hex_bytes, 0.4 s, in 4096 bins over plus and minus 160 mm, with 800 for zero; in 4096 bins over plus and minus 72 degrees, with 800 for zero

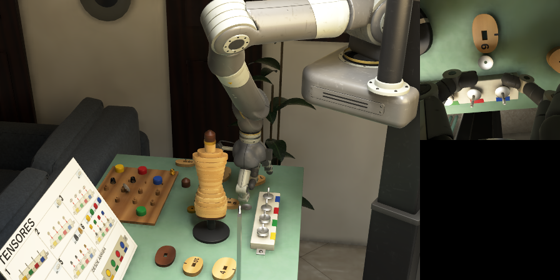R 103 931 1490, 0 100 -1, 34 1 94, 36, tips 0 -31 158, 30 125 157, 0 28 160, -30 125 157. Base. Camera 981, -1 45 89, 100 1 0

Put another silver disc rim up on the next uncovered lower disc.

8287A78B27FD7FA759C35800800800800800800800800800800800800800800800
